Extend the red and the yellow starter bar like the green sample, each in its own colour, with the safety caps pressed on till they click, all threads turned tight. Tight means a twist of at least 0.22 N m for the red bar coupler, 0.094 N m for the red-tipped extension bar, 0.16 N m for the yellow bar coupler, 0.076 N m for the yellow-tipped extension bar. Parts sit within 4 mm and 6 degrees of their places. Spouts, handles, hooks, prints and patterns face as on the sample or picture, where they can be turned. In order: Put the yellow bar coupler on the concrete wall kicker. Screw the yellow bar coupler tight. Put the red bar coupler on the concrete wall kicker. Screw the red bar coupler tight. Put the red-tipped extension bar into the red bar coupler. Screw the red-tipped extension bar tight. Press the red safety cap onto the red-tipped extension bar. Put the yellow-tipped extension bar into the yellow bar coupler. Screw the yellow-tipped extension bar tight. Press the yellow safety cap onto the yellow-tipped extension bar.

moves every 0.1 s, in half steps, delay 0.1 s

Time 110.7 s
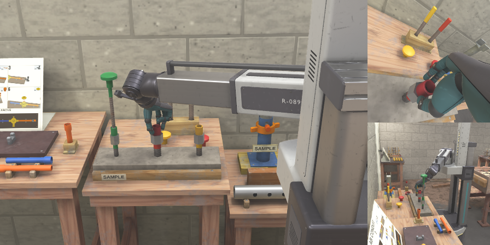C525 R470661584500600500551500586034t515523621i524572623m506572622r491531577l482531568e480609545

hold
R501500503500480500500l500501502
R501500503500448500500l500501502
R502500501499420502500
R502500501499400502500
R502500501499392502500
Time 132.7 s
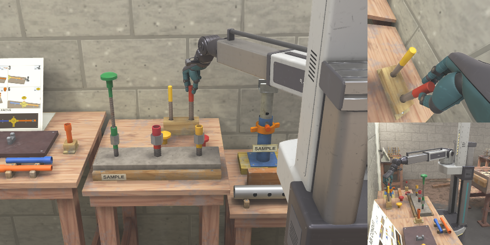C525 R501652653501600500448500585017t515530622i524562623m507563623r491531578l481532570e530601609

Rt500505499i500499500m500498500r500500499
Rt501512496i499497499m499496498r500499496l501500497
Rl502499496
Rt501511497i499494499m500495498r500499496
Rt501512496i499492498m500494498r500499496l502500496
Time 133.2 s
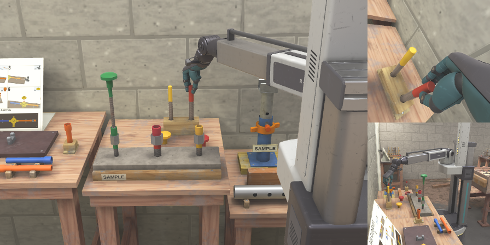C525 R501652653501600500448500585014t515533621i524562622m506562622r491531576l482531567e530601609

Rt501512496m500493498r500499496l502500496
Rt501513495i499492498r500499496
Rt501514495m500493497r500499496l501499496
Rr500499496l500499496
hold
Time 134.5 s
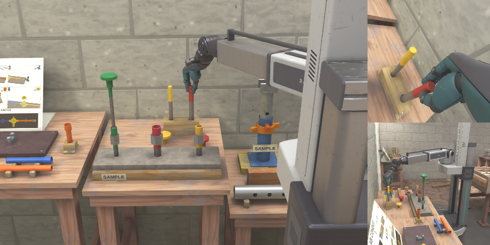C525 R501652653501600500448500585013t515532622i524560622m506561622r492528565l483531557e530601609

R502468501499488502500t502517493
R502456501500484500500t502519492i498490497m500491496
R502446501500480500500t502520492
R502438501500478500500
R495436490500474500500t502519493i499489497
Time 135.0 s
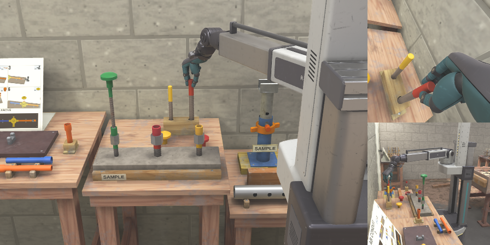C525 R501644653501600500438500579013t515533621i523560622m506561622r492528565l483531556e533594611

R483440471499470502500
R472444452497468501500
R466446440497466501500
R461448434500466500500
R461450429500466500500
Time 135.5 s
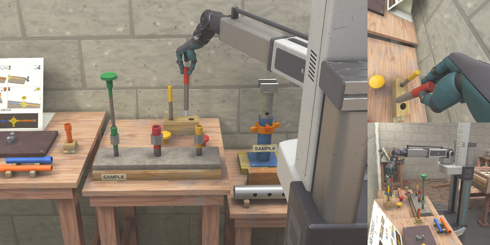C525 R495629644501600500419501559013t515533622i524560622m506561622r492528565l483531556e532581609

R461452428497466501500
R461454423497466501500
R461456421497468501500
R460458419497468501500
R460460419497468501500
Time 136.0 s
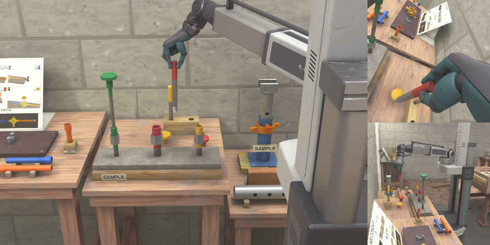C525 R484616621501600500404501529013t515533622i524560622m506561622r492528565l483531556e524569596

R459464416498468499500
R460468414498468499500
R461470411499468502500
R464476414499472502500
R468480421497476501500
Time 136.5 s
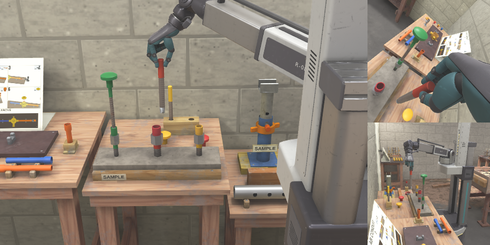C525 R474609601501600500400500502013t515533622i524560622m506561622r492528565l483531556e516564585

R474486434497480501500
R481490451497484501500
R491494471498490499500
R498496489
hold
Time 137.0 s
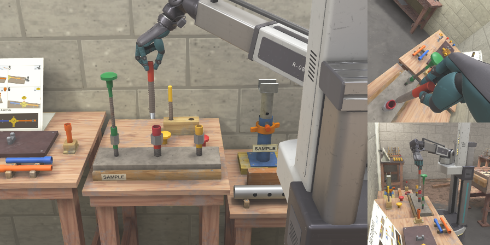C525 R467606585500600500401500486013t515533622i524560622m506561622r492528565l483531556e511561575

hold
hold
hold
hold
R506500500
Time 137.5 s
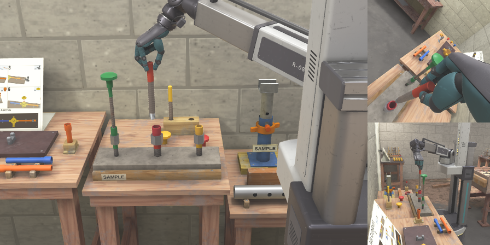C525 R467606585501600499401500486013t515533622i524560622m506561622r492528565l483531556e510561575

R509504499
R511506499
R511504499
R509504499501500503500
R509506499
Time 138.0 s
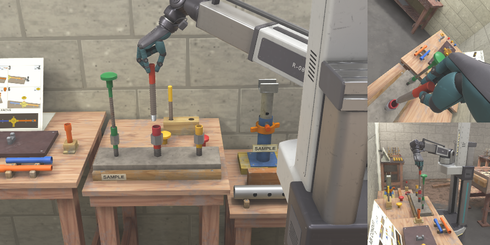C525 R469608584500600499401500486013t515533622i524560622m506561622r492528565l483531556e512563575

R508506501
R508506501
R506508500
R506508500
R504508499
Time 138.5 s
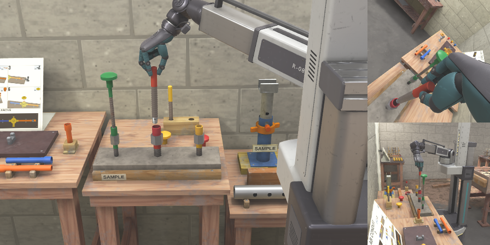C525 R470610584499600500401499486013t515533622i524560622m506561622r492528565l483531556e514566574

R504508501
R504508501
R503508503
R502508501
R502508501
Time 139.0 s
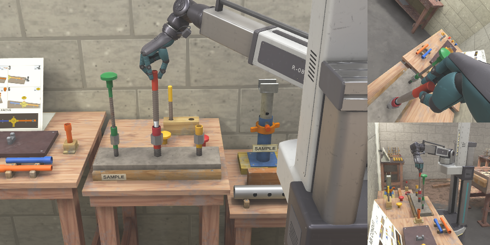C525 R470613584500600500401500486013t515533622i524560622m506561622r492528565l483531556e514568574

R502508501
R503508503
R504510501
R502510501
R502508501
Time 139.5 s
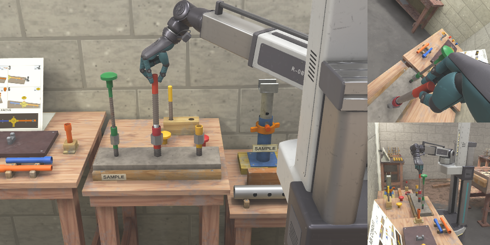C525 R470616584499600500401499486013t515533622i524560622m506561622r492528565l483531556e514571573

R502496501i497488496m500490495
R503496503
hold
hold
hold
hold
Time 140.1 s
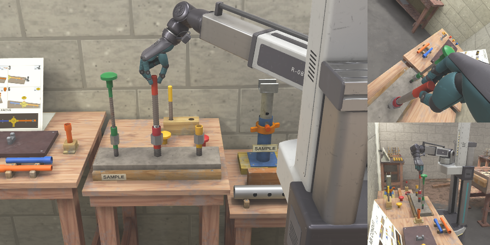C525 R470617583500600500401500486013t515533622i524560622m507562622r492528565l483531556e514571573

Rt502517493m499490496
R503500503t501508497i499494498m499495498r500500499
R501500503501506498500t500501500i500499500m500499500r500499500l501500500
R499500502501534498500i500499500r499500500l500500499
R499500502500566500500t500501500r500500499l499500500
R501500503500592500500l500500501
R503500503501606498500l500500501
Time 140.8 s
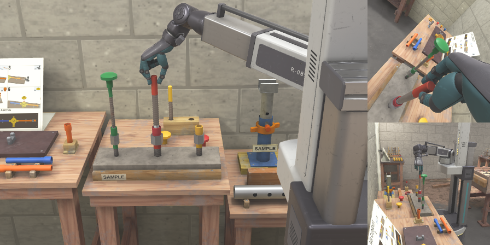C525 R470617583500600500402500518015t516531622i524561623m507562623r492528565l482531556e515571567

R502500501503612499500t500503499
R502500501503614499500
R501500503503614499500t500504499
R503500503503614499500i499498499m500498499
R503500503503614499500t500504499
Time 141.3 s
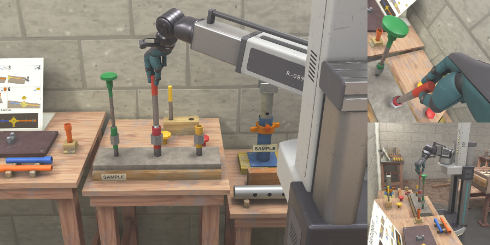C525 R470617583500600499473501596015t515532622i524561623m507562623r492528565l482531556e501571545

R501500503503614499500t500505499i499497499
R501500503503614497500t500504499i499501500m499499500r499503513l500501514
R501498503501612496500i499501500r500502509l500500507
R501498503499602497500t500501500i500501500m500499500r500500501l500500501
R503498503499580497500t500499500i501499500m501500500l500500492
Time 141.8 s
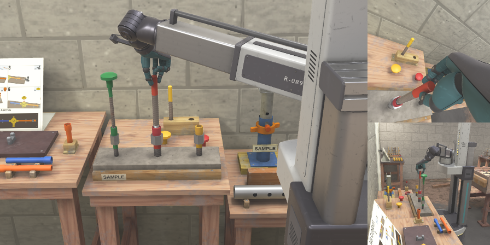C525 R470617583499600500560501580016t515532622i523563622m506563623r492530574l482531565e480571546

R503500503499520497500i501500500r500498492
R504500501499458497500t501499500m500501500l500500496
R504500501498416499500t501499500i500502500m500502500
R503500503498400499500t500496500i500504500m500504500r500500499l500500501
R503498503500394500500i500503500l500500501
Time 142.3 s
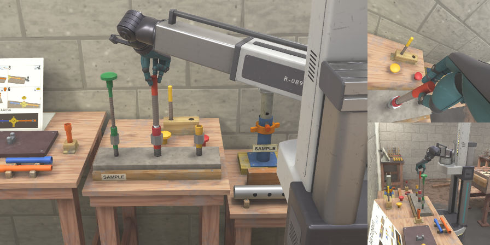C525 R470617583500600499545500589019t515530622i524563622m507564623r492528566l482531556e480571546

R502498501499392502500m500503500r500501503l500500503
R502500501499392502500i499501501m499502500r500500503l500500504
R503500503499392502500i499502501r500502506l500501509
R503500503499392504500r500502506l500500505
R503500503497392503500t500503500i500496500m500497500r499503509l500501510
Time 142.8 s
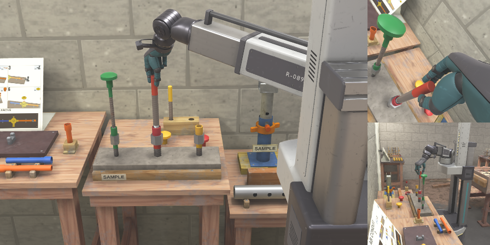C525 R470617583501600500443501582026t515526622i524567623m506568623r492530572l482531564e508571548

R503498503497392503500t500506500i500495500m500494500l500501507
R501498503499394504500
R501498503499402504500t500506498i500496499m500498499r501500500
R503498503497424501500t501512496i499492499m500495498r501499496l501500498
R502498505497482501500t501514495i499491498m499494497l502499496
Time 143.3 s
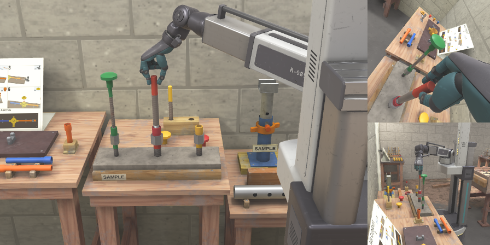C525 R470617583501600501401500515016t515532622i524562623m506563623r491531578l482532570e515571563

R501498503497544501500t501516494i498490498m499492497r500499496
R502500501500584500500m499494498r500499496l502499496
R501500503500600500500t501513495i499493498m500495498r500499496l501499496
R503498503502606501500t501511497i499494499m500496499r500499496l501499496
R503498503503608499500t501509498i499495499m500497499r500499496l501499496
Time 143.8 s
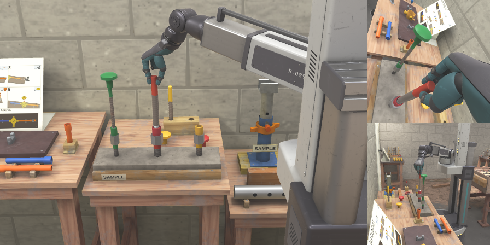C525 R470617583500600499423501563013t515533621i524560622m506562622r492530573l484530564e513572555

R501498503503608499500t500507498i499496499m500498499r500499496
R501500503501608498500t500505498i499497499m500499499r500499496l500501499
R503500503501608498500t500504499i500498500m500499500r499500497
R503498503503608499500t500503499m501500500r499501499l500501502
R503498503503606499500r499501501l500501504
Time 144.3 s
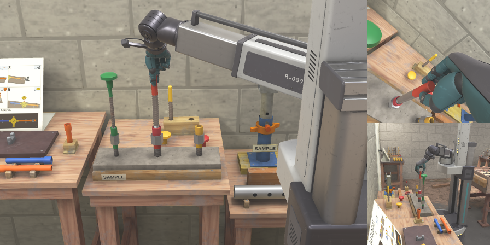C525 R470617583499600500520500598015t515532622i524561623m506563623r492529569l483531560e490571543

R501498503501604498500t500503500i499499500m500499500l500500502
R501498503501594498500t500501500m499500500r500500499l501500500
R501498503501574498500t500500499i500501500r500499498l500500498
R503498503498516499500t500500499m500501500
R503500503498456499500t500499500i500501500l500500499
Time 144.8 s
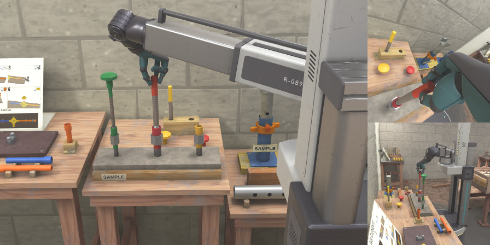C525 R470617584500600501578500563017t515531622i524562623m506563623r492529569l483531560e473571550

R504500501497416501500t500499500i500501500m500502500
R502500501497398501500t500497500i500503500m500503500
R503500503499392502500t500496500i500506500m500504500r500501503l500500503
R501500503499390502500t500497500l500500505
R502498501499390502500t500499500r500500505l500500506
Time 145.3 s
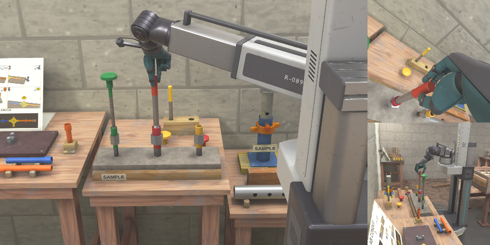C525 R470617584501600499509501600024t515527622i524566623m506567623r492529570l483531561e489571543

R502498501499390502500r500500504l500500505
R503500503499392504500r500501503l500500504
R503498503499392504500t500503500i500499500m500498500r500502504l500502505
R501498503499392504500t500505500i500496500m500495500
R501498504498392506500t500505500l500502503
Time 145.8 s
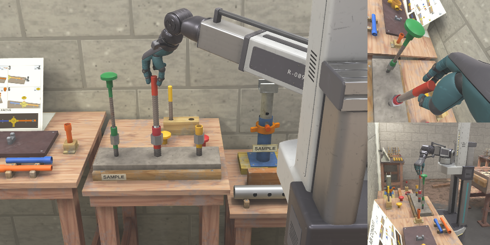C525 R470617583502600500422502563024t515528622i524568623m506567623r492531577l482531568e511571552

R501498504498402506500t500504500i500496500m500496500
R502496505499424504500t500503499i500499500r500500499
R503498503499484502500t501513495i499494498m500494497r500499497l501500498
R501498503499544502500t502522491i498490497m500490495r500499496l501499496
R502498501500584500500r500499496
